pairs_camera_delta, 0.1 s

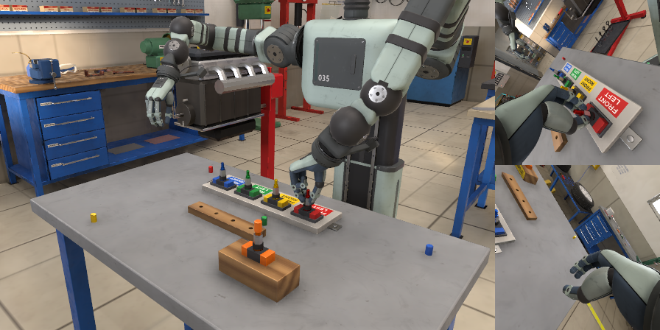R -229 -118 1095, 1 94 34, -46 30 -84, 22, tips 12 22 104, 20 56 105, 5 57 105, -8 34 55. L 127 69 849, 1 94 35, 67 25 -70, 6, tips 13 -30 104, 21 -50 105, 6 -48 104, -9 -35 48. Base. Camera 411, 0 -94 -34

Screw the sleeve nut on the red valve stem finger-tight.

R: position x=+0 y=+0 z=+0 thumb thumb_x=+0 thumb_y=-1 thumb_z=+0 index index_x=+0 index_y=+0 index_z=+0 middle middle_x=+0 middle_y=+0 middle_z=+0 ring ring_x=+0 ring_y=+0 ring_z=+0 | L: position x=-1 y=+1 z=+0 rotation rx=+0.1 ry=+25.7 rz=+9.2 grip=-6 thumb thumb_x=+0 thumb_y=-9 thumb_z=-3 index index_x=-1 index_y=+6 index_z=-2 middle middle_x=+0 middle_y=+3 middle_z=-1 ring ring_x=+0 ring_y=+0 ring_z=+0 | base forward=+0 left=+0 turn_left=+0.0
